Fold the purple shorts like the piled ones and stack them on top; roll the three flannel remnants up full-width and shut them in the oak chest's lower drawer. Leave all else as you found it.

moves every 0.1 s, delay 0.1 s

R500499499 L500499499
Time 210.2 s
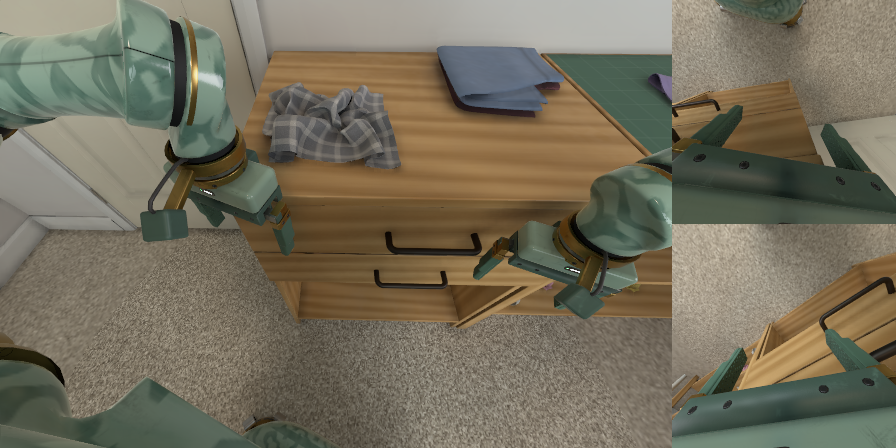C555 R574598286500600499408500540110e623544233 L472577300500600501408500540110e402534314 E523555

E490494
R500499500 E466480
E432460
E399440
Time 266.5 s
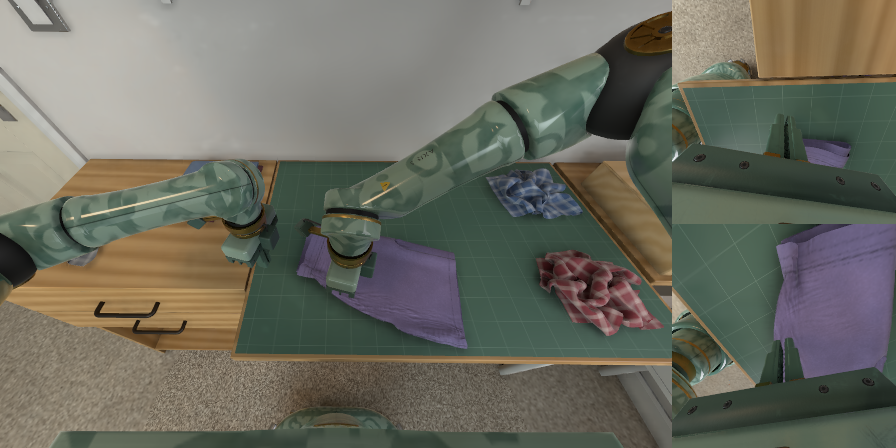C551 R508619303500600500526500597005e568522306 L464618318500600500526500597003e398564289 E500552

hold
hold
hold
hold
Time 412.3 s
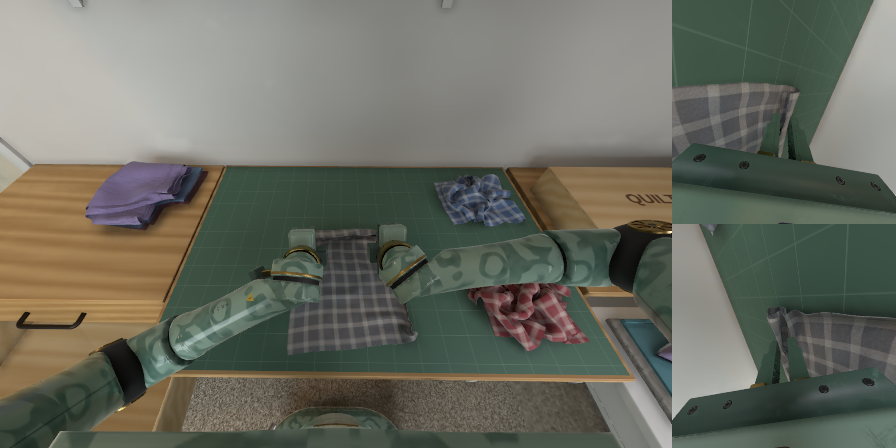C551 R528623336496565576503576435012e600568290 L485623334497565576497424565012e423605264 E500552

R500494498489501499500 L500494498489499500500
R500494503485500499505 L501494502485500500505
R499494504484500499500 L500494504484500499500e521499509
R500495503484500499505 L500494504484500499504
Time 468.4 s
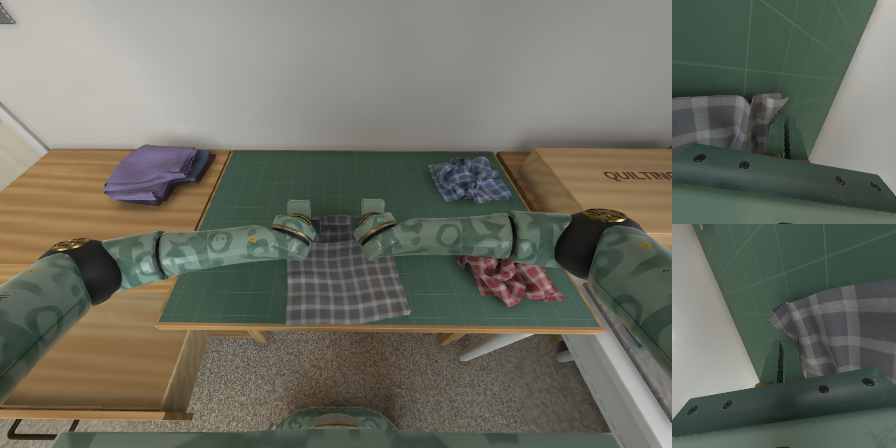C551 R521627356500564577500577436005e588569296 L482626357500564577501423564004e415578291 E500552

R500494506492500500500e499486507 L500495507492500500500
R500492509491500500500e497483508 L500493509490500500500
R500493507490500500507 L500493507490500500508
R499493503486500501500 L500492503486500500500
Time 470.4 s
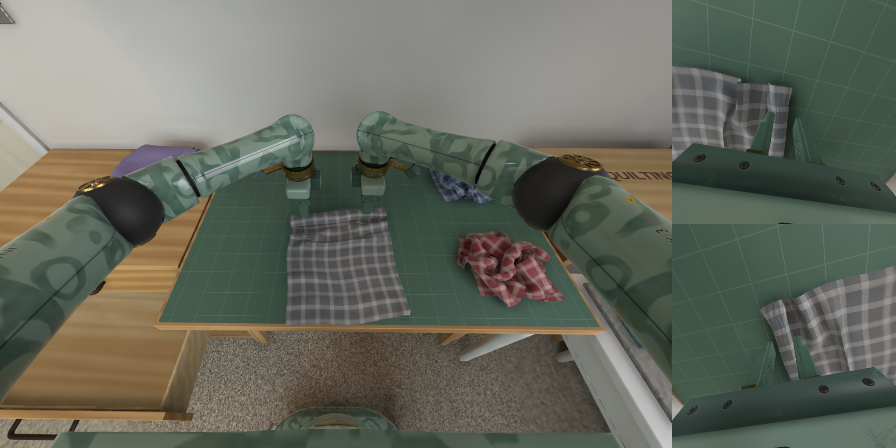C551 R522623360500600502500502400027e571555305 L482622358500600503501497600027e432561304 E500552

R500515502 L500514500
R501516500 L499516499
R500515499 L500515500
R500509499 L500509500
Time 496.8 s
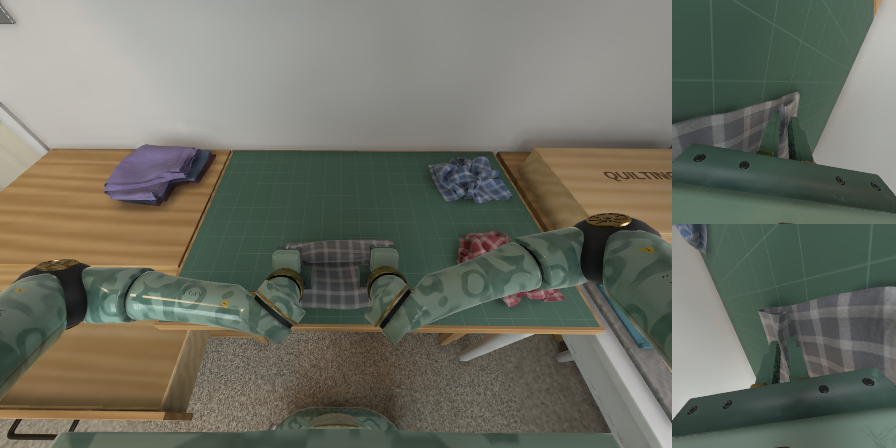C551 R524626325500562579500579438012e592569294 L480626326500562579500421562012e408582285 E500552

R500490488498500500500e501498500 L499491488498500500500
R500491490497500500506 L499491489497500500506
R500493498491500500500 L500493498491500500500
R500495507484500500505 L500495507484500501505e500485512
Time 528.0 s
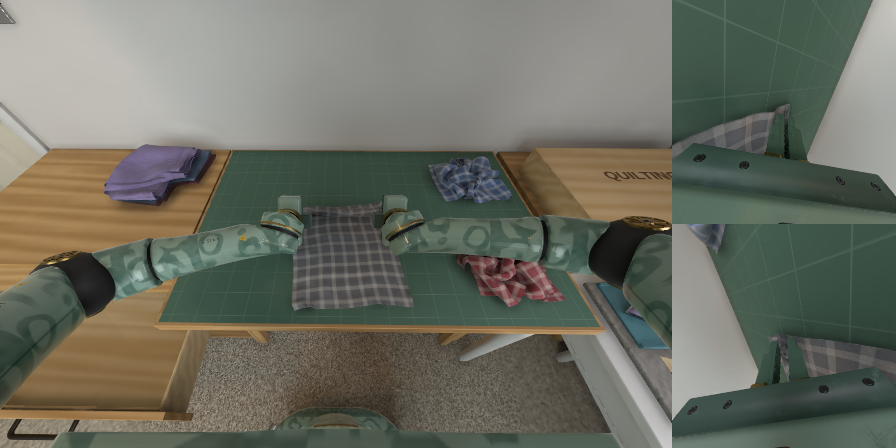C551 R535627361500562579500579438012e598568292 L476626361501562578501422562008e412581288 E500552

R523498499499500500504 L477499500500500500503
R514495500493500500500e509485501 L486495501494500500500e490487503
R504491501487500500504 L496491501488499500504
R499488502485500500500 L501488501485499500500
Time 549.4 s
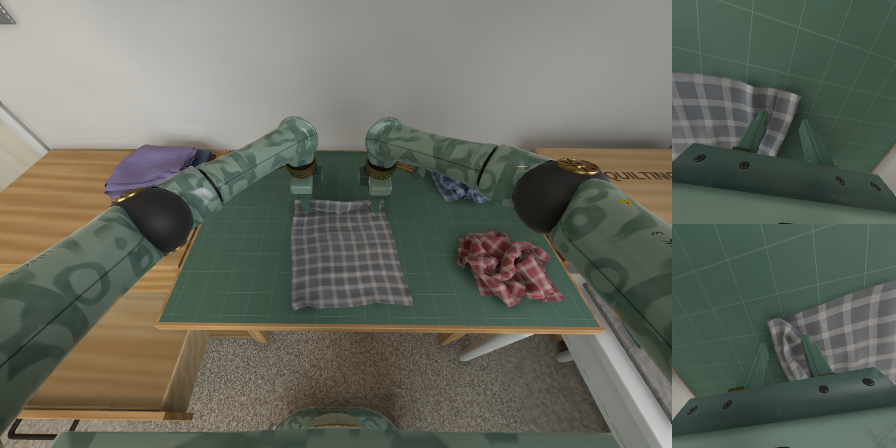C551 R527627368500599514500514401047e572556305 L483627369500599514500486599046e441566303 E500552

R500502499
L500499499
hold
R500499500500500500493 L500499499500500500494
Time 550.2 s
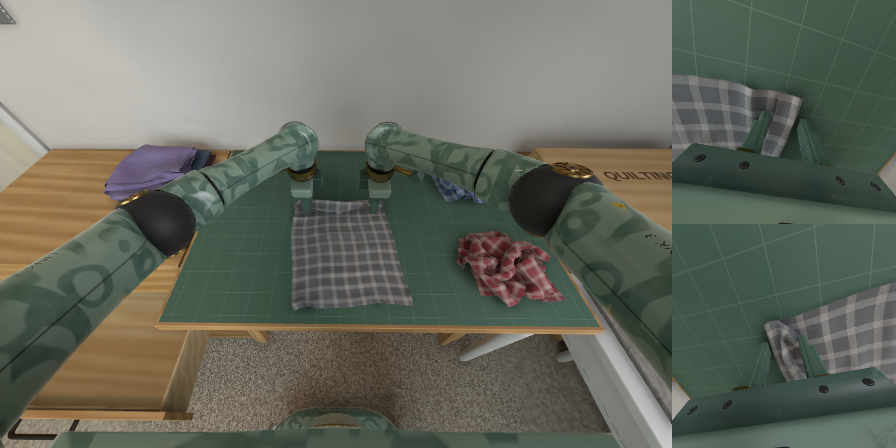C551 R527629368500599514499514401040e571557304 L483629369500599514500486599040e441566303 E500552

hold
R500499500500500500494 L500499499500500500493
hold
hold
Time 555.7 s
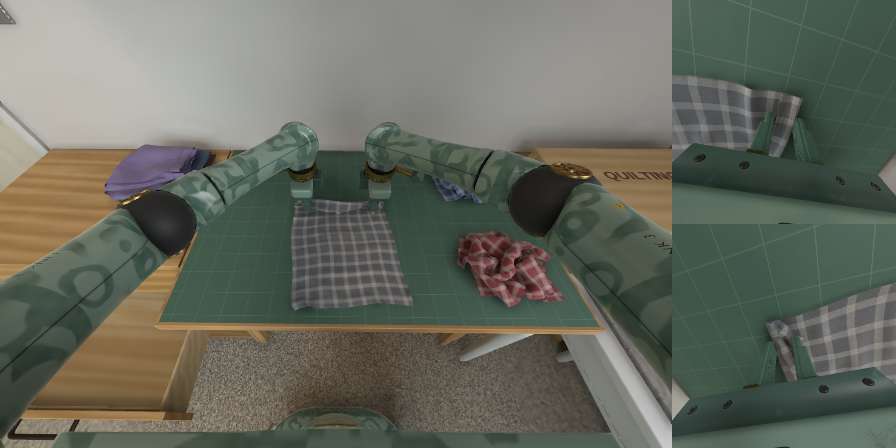C551 R527629368500599514499514401024e571557304 L483629369500599514500486599027e442566303 E500552

L500500499
hold
hold
hold
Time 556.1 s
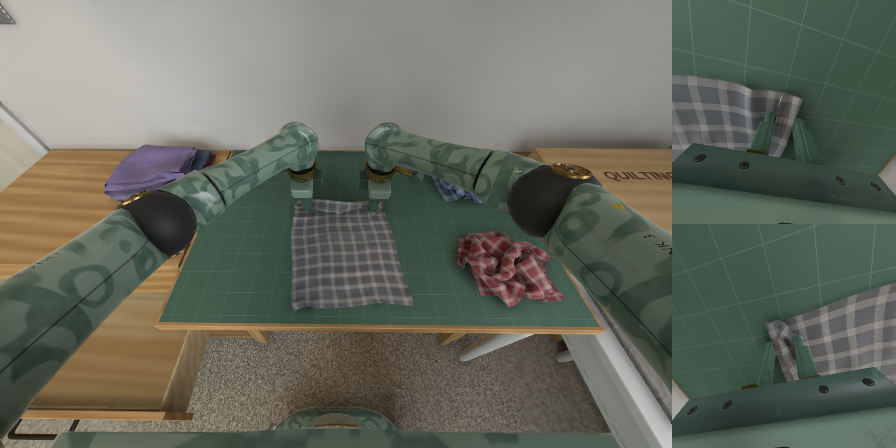C551 R527629367500599514499514401027e571557304 L483629369500599514500486599027e441566303 E500552

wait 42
R500499500500500500490 L500499499500500500490
R500499500500500500490 L500499499500500500490
R500500499500500500494 L500500500500500500503
R500500499500500500504 L500500500
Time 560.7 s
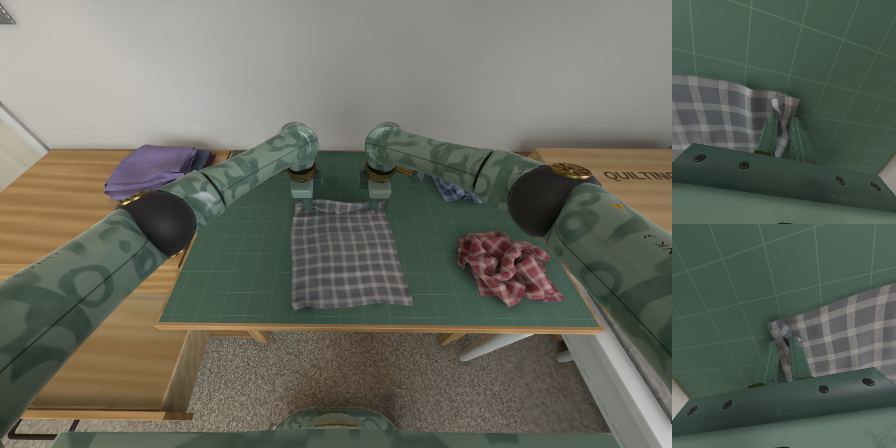C551 R527629368500599514499514401019e571557304 L483629369500599514500486599017e441566303 E500552

R500500500500500500493 L500499500500500500490
R500499500500500500490 L500499499501500500490
L500500499500500500504
R500500499501500500503 L500500499500500500500
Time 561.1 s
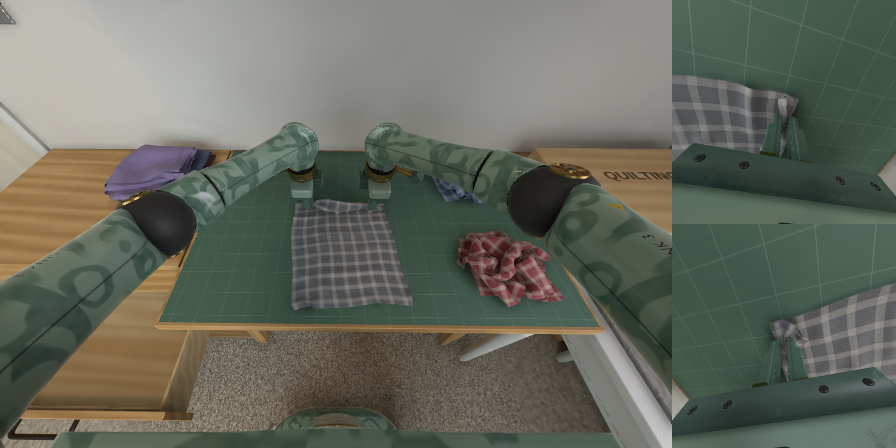C551 R527629368500599514499514401011e571558304 L483629369500599514500486599010e441566303 E500552

hold
R500500499500500500500
hold
R499499500500500500493 L500500500500500500493
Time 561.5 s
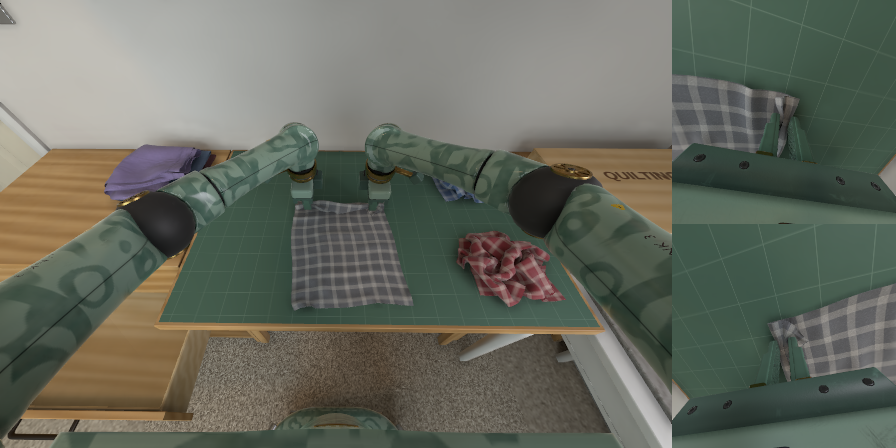C551 R527629368500599514499514401014e571558304 L483629369500599514500486599014e441567303 E500552

R500500500500500500493 L500500500500500500493
hold
R500501499500500500504 L500500500500500500504
R500500499500500500495 L500500500500500500495
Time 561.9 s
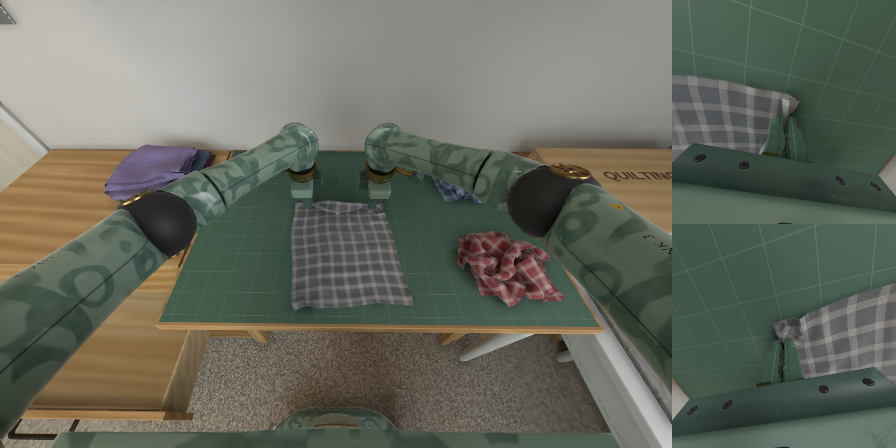C551 R527629368500599514500514401007e571558304 L483629369500599514500486599005e442567303 E500552

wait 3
L500500499
hold
hold
R501495501504500500500 L499496500504500500500e489499501
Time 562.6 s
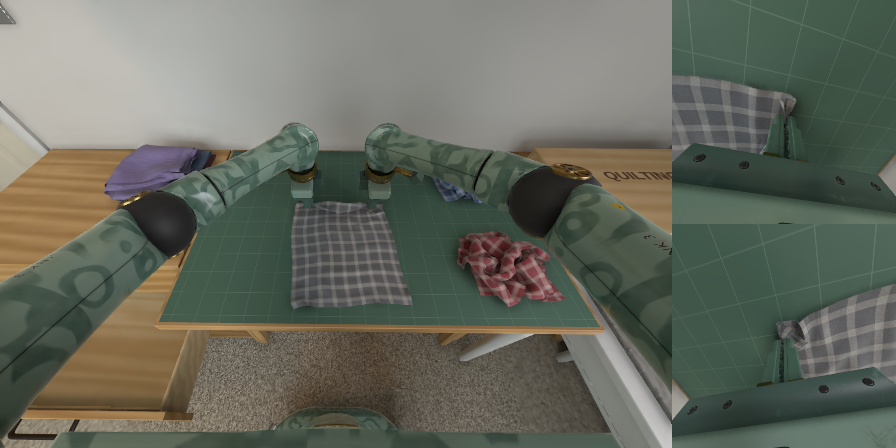C551 R527629368500599514499514401003e571558304 L483629369500599514500486599004e441567303 E500552

R501491502508500500500 L499491500508500500500
R501488503510500499500 L499488499509500500500
R501489502510500499500 L499489498509500500500
R501491499512500500500e518493498 L499492497512500500500
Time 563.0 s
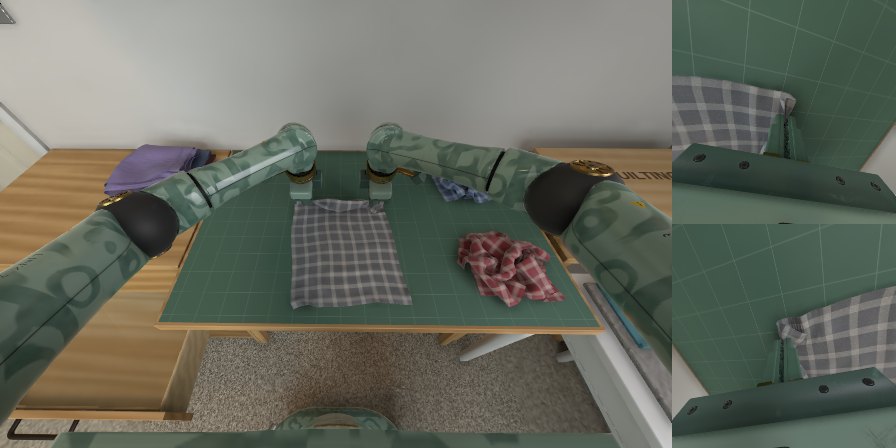C551 R527626369500597525500525403003e576556304 L483625369500597524500476597004e435566302 E500552

R501493495514500500500 L500494495515500500500
R500494493515500500500 L500494493516500500500
R500495492516500500500 L500495492515500500500
R500495493516500500500 L500495493515500500500
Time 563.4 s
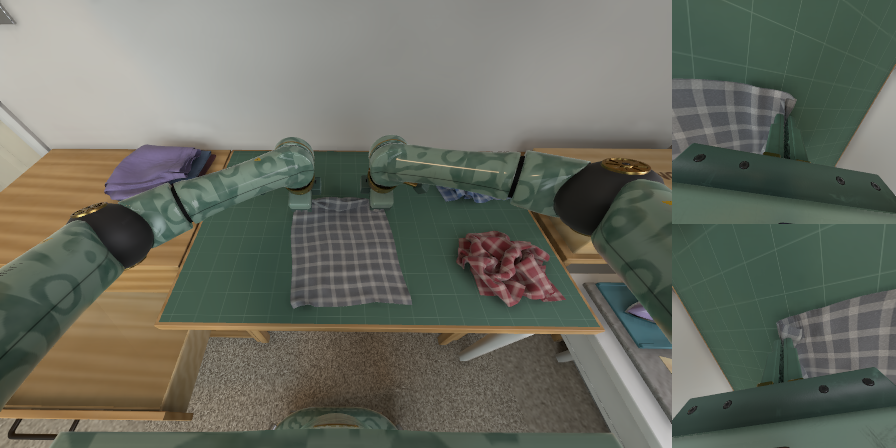C551 R527623367500590544500544410003e584554303 L482623368500590544500456590004e426569300 E500552

R500496493516500500500 L501496492516500499500
R500498491516500500500 L500498490516501500500
R501502489517500499500 L500501488517501500500
R500503488517500499500 L500503488517500500500
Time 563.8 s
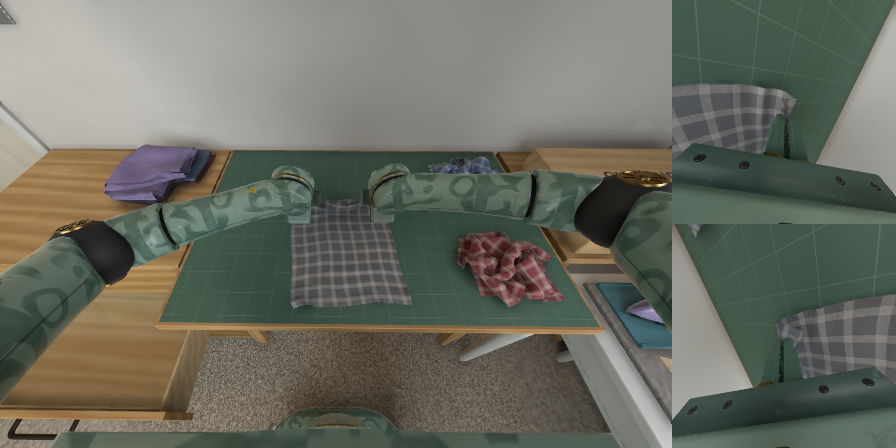C551 R527622363500577564500564423003e590557300 L482622364500577564501436577004e419573296 E500552

R500503489516500500500 L500503488516500500500
R500501493510500500500 L500502493510500500500
R500500497504500500500 L500500497
L500500500
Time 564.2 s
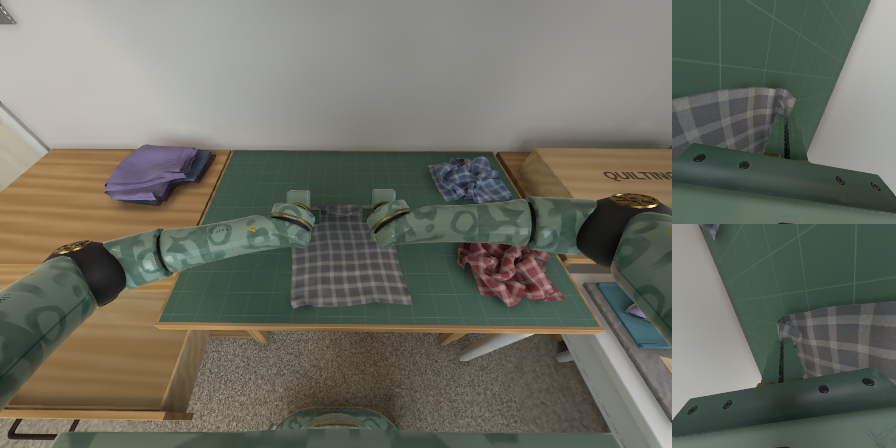C551 R527623360500565576500576435003e593563297 L482623361500564577500423564004e415579291 E500552

L500500500
hold
hold
R500500496502500500500 L500500496502500500500
R500500493503500500500 L500500492503500500500
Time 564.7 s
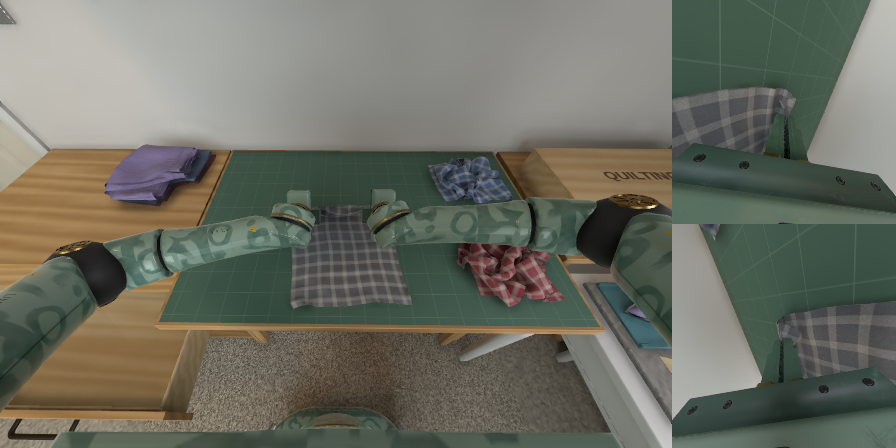C551 R527623360500564577500577436003e593563297 L482623361500564577500423564004e416579291 E500552

R500500491504500500500e502503499 L500500490504500500500
R500500491504500500500 L500500491504500500500e497502497
R500501491503500500500 L500501491503500500500
R500500491503500500500 L500500491503500500500
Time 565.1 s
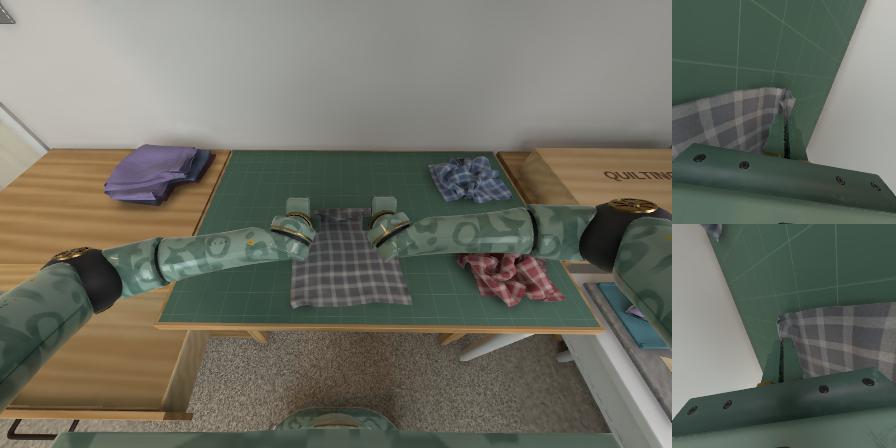C551 R527623356500560580500580440003e593565296 L482623357500560580500420560004e414581289 E500552

R500503491 L500504491
R500506492 L500506493
R500508493 L500507494
R500507494 L500506494
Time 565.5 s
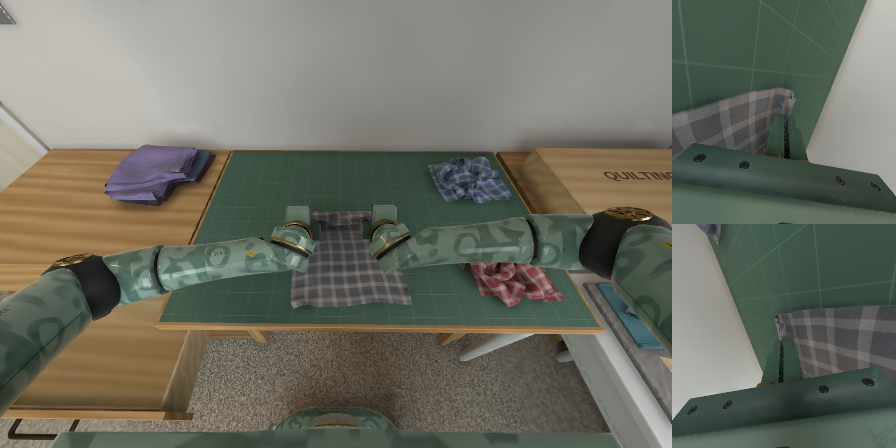C551 R527625353500559581500581441003e594567295 L482625354500559581500419559004e414583287 E500552

R500504496 L499504495
hold
hold
hold
R500499500500500500510 L500499500500500500510
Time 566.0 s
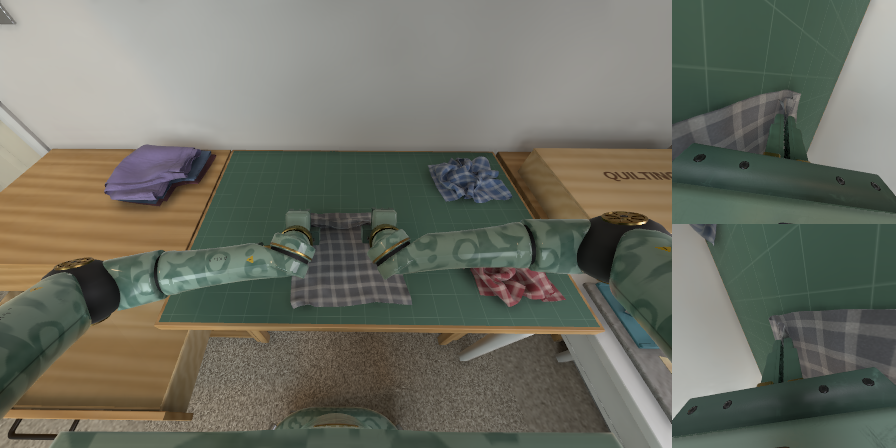C551 R527627352500559581500581441003e594568294 L482627352500559581501419559004e413584286 E500552

L500499499500500500509
hold
R500500500
hold
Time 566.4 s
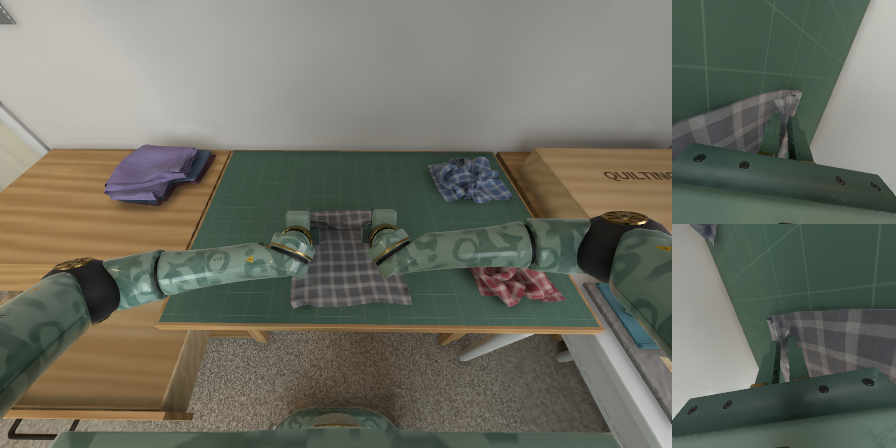C551 R527627352500559581500581441013e594568294 L482627352500559581501419559013e413584286 E500552

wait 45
R503499500 L497500499
R516499500 L485499499
R529499499 L471499500
R536499499e528489489 L465499500
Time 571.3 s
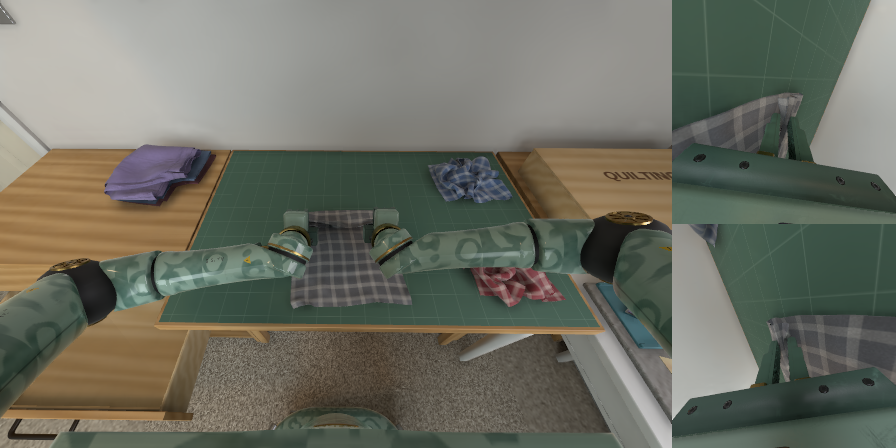C551 R530627352500559581500581441013e596568293 L480627352500559581501419559013e411583286 E500552

R533498499499500500504e525486491 L467498500499500500504
R519494501493500500500 L481495501493500500500
R505490501487500500509 L494491502487499500505
R498488502484500500500 L501488501484499500500e502482514
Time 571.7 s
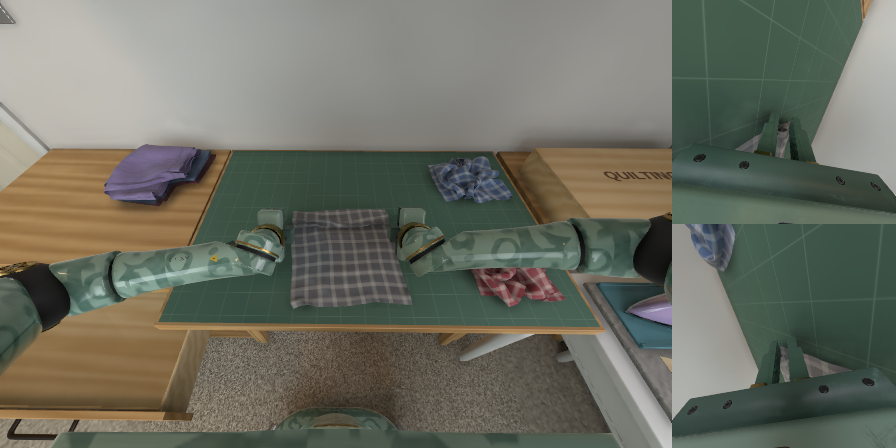C551 R542626352500562579500579438013e606562290 L467625352501562579501421562017e401578283 E500552

R497489501484500500514 L502488501484500500505
R497488500484500500500 L502488501484500500500
R496489501484500500503 L504490501484500500504
R491493503483500500500 L509494502483500500500
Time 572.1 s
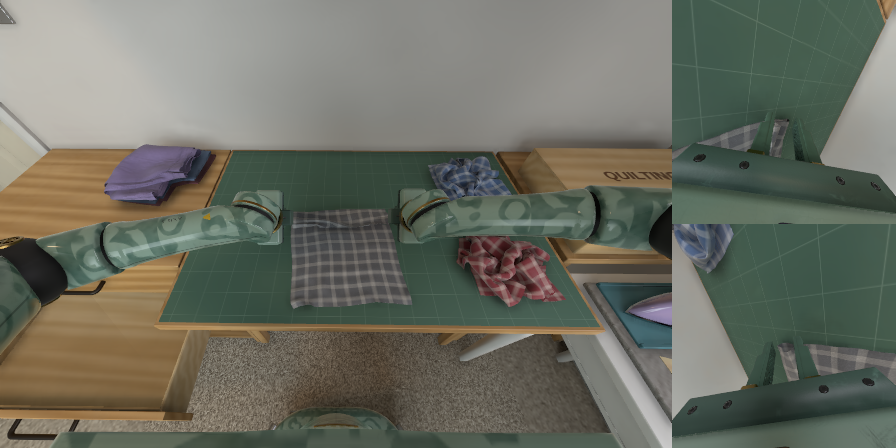C551 R541621352500578562500562422027e605553293 L468621353500578563500437578026e402571288 E500552

R485498504483500500504 L515498504483500501503
R482499504482500500500 L518499505483500500500
R482500504482500500503 L518499505483500500504
R482499504483500501500 L517499504483500500500
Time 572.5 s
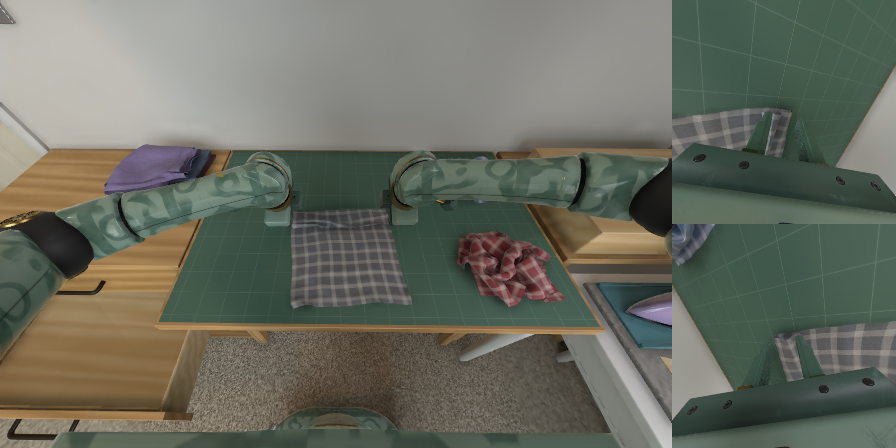C551 R536620354501591541500541409034e597548298 L473620354500591542500458591033e411567295 E500552

R482499503483500501504 L518499504483500500503
R482498504483500500500 L518499504483500500500
R483498503484500500500 L516498504484500500500
R489499501490500500500 L509498502490500500500
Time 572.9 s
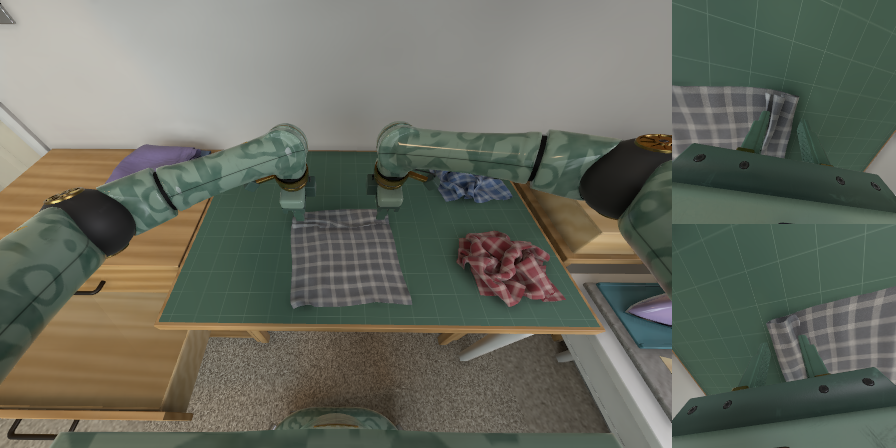C551 R529620356500598517500517402041e585547304 L481620356500598517501483598040e424563302 E500552

hold
hold
L500500499
hold
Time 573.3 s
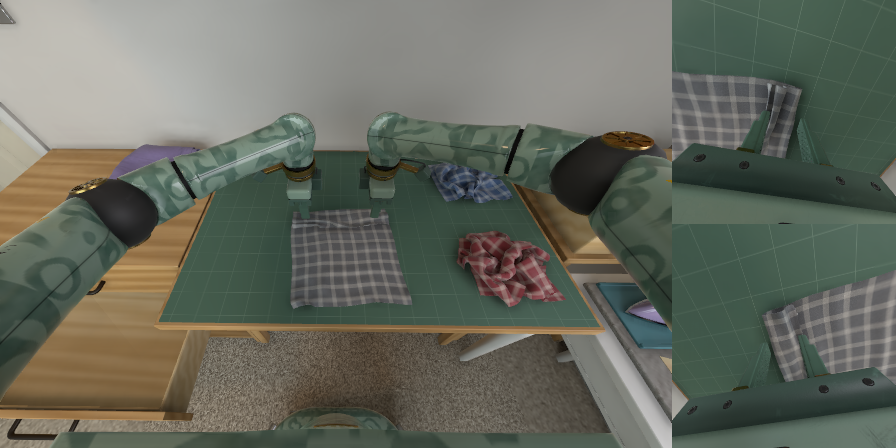C551 R526619356500600508500508400041e579547305 L483619357500600508501492600040e430562303 E500552

hold
hold
R501500500
hold
hold
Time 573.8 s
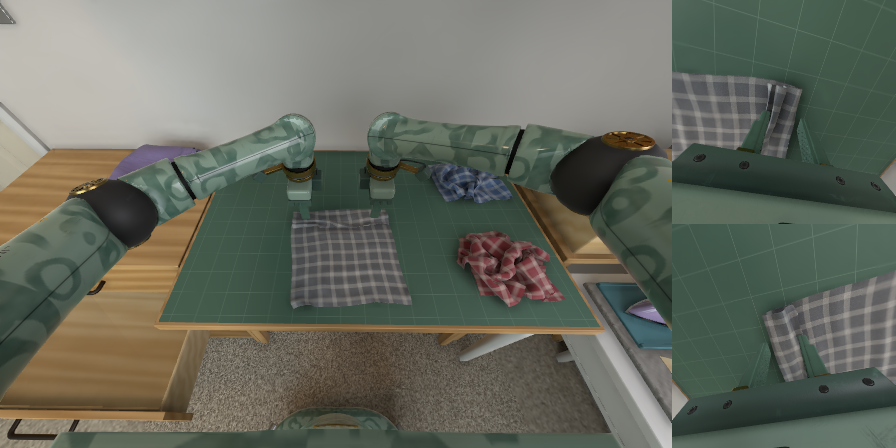C551 R526620356500600509500509400041e579547305 L483619357500600509501491600040e430562303 E500552

R500499499
R500499499500500500497
R499501502499500500500 L501501502499500500500
R498505506496500500500 L502505505496500500497
R497508509495500500500 L503507507495500500500
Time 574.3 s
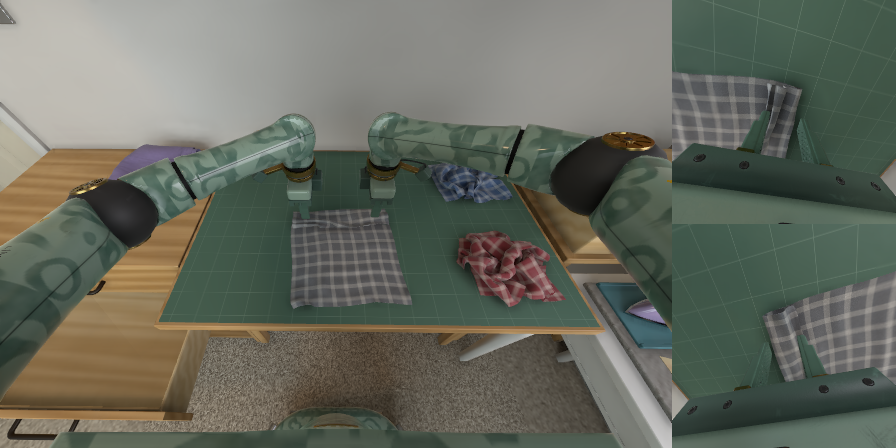C551 R526620357500600508500508400038e579548305 L483620357500600508501492600040e430562304 E500552

R497509510494500500500 L503508507495500500500
R497510507496500500500 L502510505496500500500
R498514503 L501514502
R500516501 L500516500
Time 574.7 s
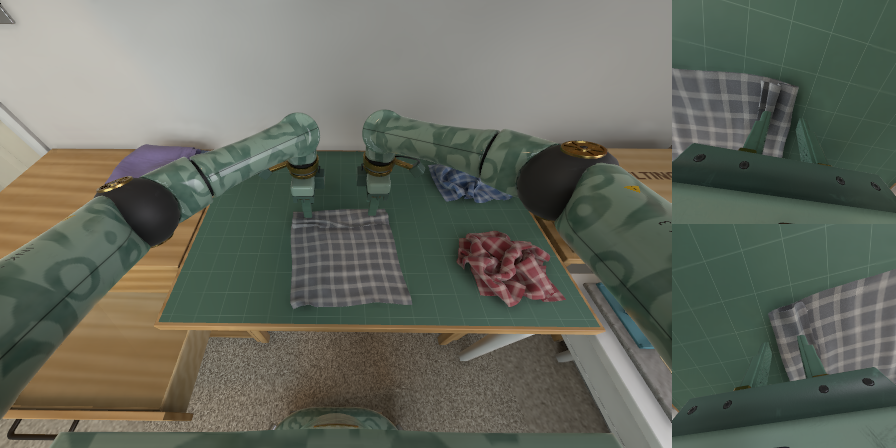C551 R525624360500600500500500400038e570551306 L485623360500600500501500600037e438562304 E500552

R501517500 L500516500
R500512499 L500512499
R500506499 L500506499
hold
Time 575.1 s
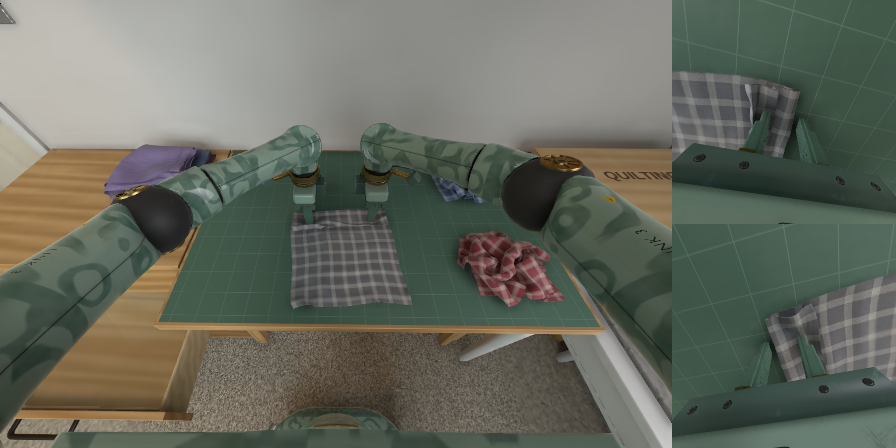C551 R525630361500600500500500400038e568555305 L485630360500600500500500600037e441565303 E500552

hold
R500501498500500500492 L500501498500500500493
R500500496500500500485 L500501496500500500486
R500500495 L500501495
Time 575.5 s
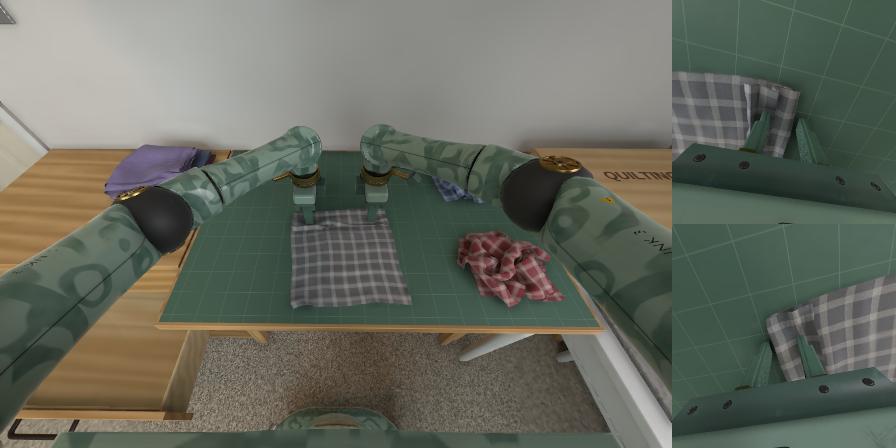C551 R525631361500600500500500400030e568555305 L485630360500600500501500600031e441565303 E500552

R500501496500501500490 L500501495500500500490
R500500495500500500490 L500501494500500500490
R500500495500500500496 L500501494500500500495
R500500495 L500501494
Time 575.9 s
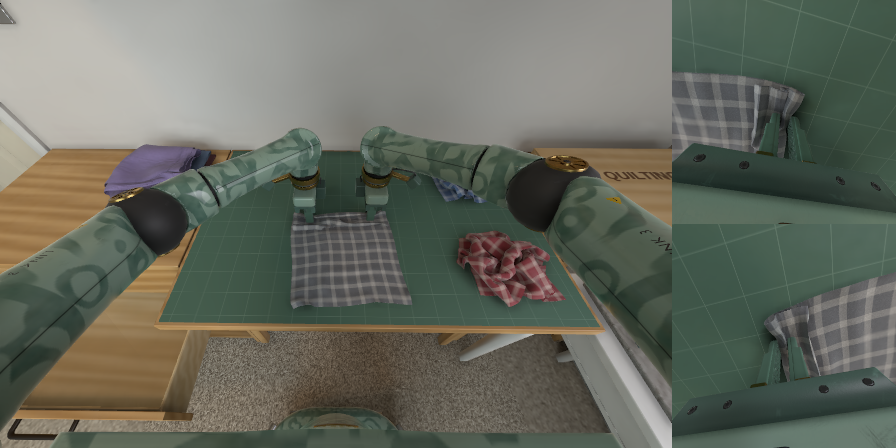C551 R525631359500600500500500400012e570555305 L485630358500600500501500600014e438566303 E500552

R500500496 L499502494
R500500497
hold
hold
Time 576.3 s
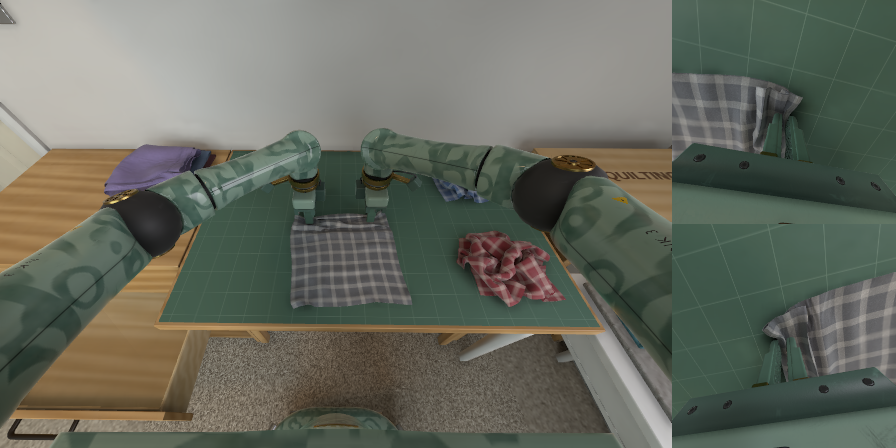C551 R525631357500600500500500400010e571555305 L485630357500600501501499600008e437566303 E500552

R500500499500500500495 L500501498499500500495
R500500499500500500495
hold
R501500499 L500502498
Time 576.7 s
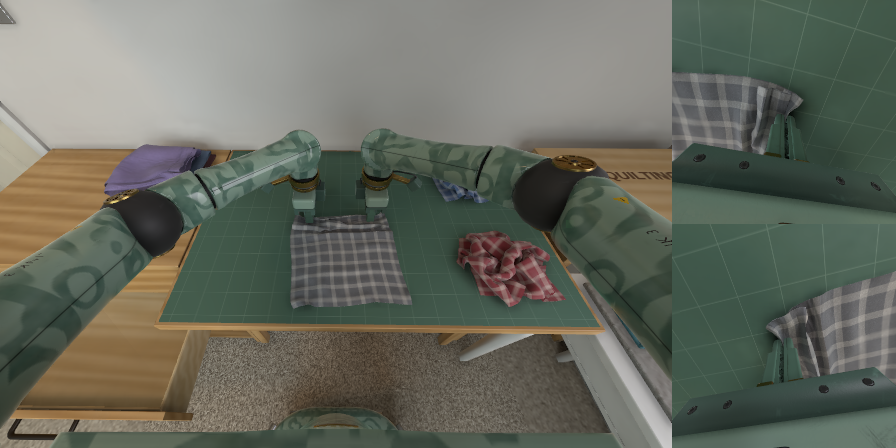C551 R525631357500600500500500400003e571555305 L485630356500600500501500600002e437566303 E500552

hold
hold
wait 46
R501496499505500500500e510492500 L500497499505500500500
R501492498510500500500 L499493499510500500500
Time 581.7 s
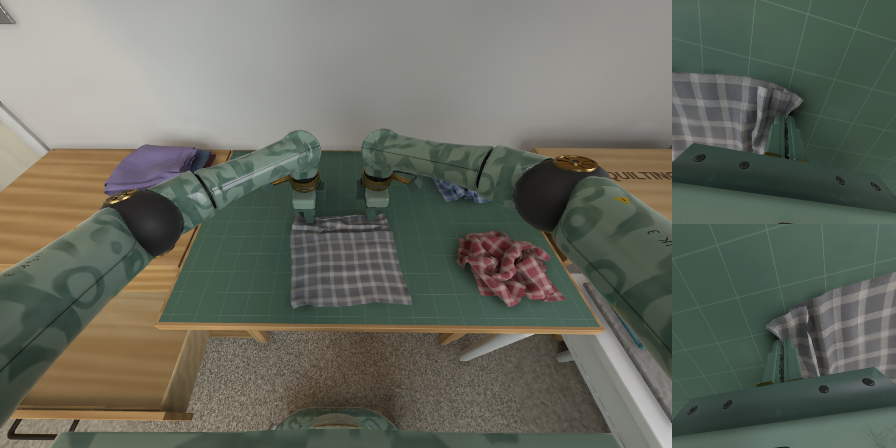C551 R525631357500600500500500400003e572555305 L485630356500600500501500600002e437566303 E500552

R501488497512500500500 L498490499512500500500
R501488497512500500500 L498490499512500500500
R501490496515500500500 L499490497514500500500
R501491493517500499500 L499491493517500500500
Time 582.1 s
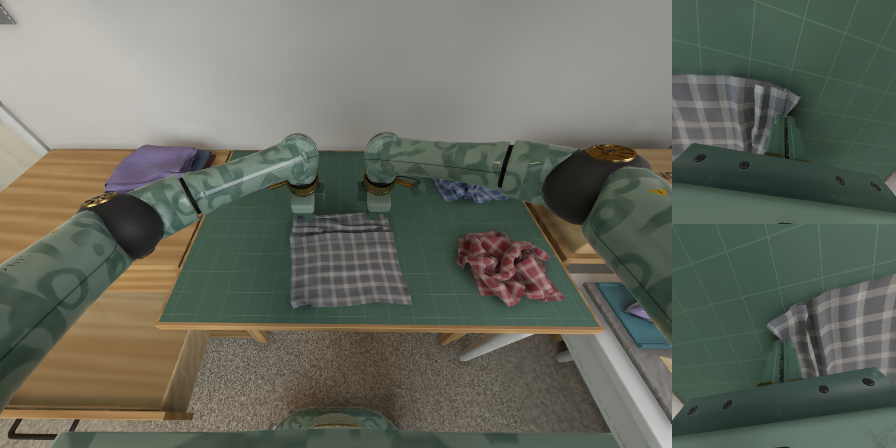C551 R525627356500599516500516401003e580551305 L484627357500599516501484599002e429567302 E500552

R501491491519500499500 L499491490519500500500
R501491491519500500500 L499491490519500500500e479503493
R501495489519500500500 L500494490519500500500e483505493
R501498489519501499500 L500498489519500500500e486509491
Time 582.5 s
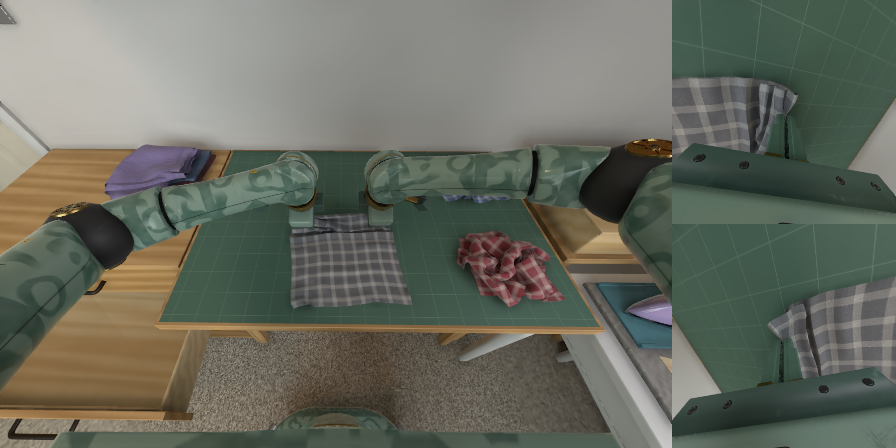C551 R525623353500591541500541409003e588548303 L484623353500591541501459591002e420568299 E500552

R501499488519501499500 L499500487519500500500
R500499488518500500500 L499499488518500500500
R500499492512500500500 L500499492512500500500
hold
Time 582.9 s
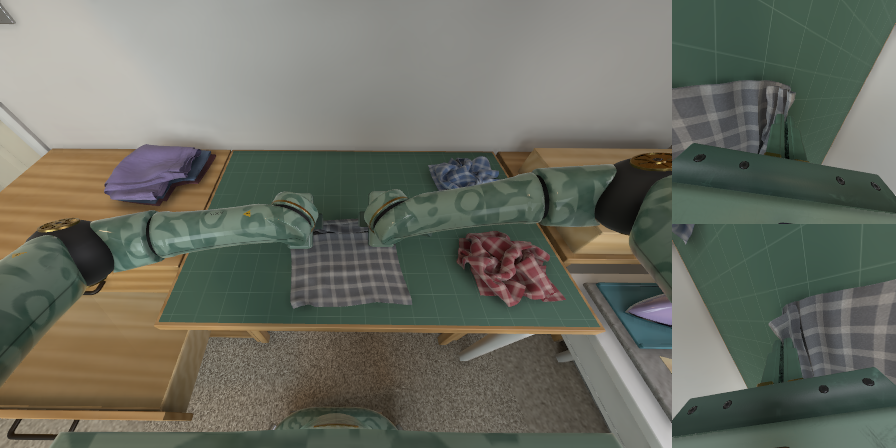C551 R525622348500577564500564423003e591552301 L484622349501577564500436577002e414573294 E500552

hold
hold
hold
R501501494505500500500 L499500494505499500500
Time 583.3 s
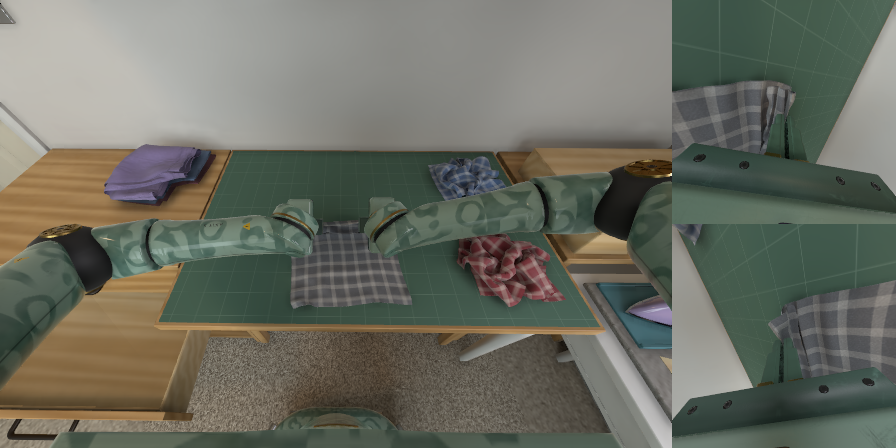C551 R525622348500574567500567426003e591553300 L484622348501574567500433574002e414574294 E500552

R501502489510500500500 L499501489510499500500
R501502486512500500500 L500502486512500500500
R501501487512500499500e499513497 L500501487512500501500
R501504489508500499500 L500504489509500501500
